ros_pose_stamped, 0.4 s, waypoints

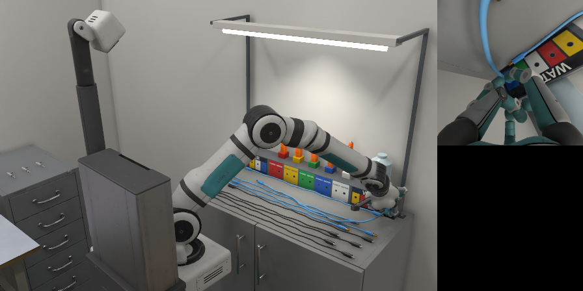R 745 -292 56, 65 6 -76, 76 5 65, 39, tips 0 28 100, 10 -17 144, 16 22 108, -16 22 108, -7 -19 143. Base. Camera -585 -857 875, 63 67 -39, 72 -70 -3
pose: {position: {x: 0.7447, y: -0.2921, z: 0.0556}, orientation: {x: 0.639, y: 0.685, z: 0.259, w: 0.233}}
gripper: {position: 0.0389}
thumb: {thumb_x: 0.0000, thumb_y: 0.0282, thumb_z: 0.0996}
index: {index_x: 0.0096, index_y: -0.0168, index_z: 0.1440}
middle: {middle_x: 0.0161, middle_y: 0.0217, middle_z: 0.1083}
ring: {ring_x: -0.0162, ring_y: 0.0219, ring_z: 0.1081}
little: {little_x: -0.0068, little_y: -0.0193, little_z: 0.1432}
base: {forward: 0.0000, left: 0.0000, turn_left: 0.000}

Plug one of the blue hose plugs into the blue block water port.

pose: {position: {x: 0.7639, y: -0.2922, z: 0.0614}, orientation: {x: 0.630, y: 0.677, z: 0.280, w: 0.259}}
thumb: {thumb_x: 0.0000, thumb_y: 0.0281, thumb_z: 0.0997}
index: {index_x: -0.0126, index_y: 0.0027, index_z: 0.1270}
middle: {middle_x: 0.0162, middle_y: 0.0217, middle_z: 0.1088}
ring: {ring_x: -0.0162, ring_y: 0.0220, ring_z: 0.1081}
little: {little_x: 0.0130, little_y: 0.0027, little_z: 0.1269}
